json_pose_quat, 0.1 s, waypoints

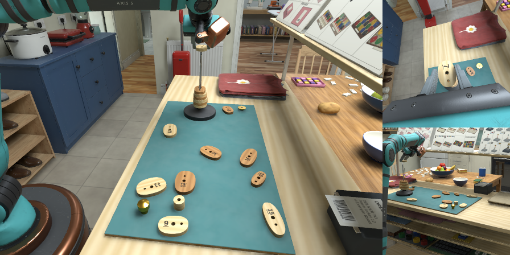R 799 269 290, 10 67 -73, 99 -15 0, 41. Camera 717 -580 461, 5 85 -52, 100 -5 0
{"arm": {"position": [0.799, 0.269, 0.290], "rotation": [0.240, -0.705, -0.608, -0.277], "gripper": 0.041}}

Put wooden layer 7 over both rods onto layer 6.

{"arm": {"position": [0.799, 0.277, 0.286], "rotation": [0.239, -0.705, -0.605, -0.281], "gripper": 0.030}}
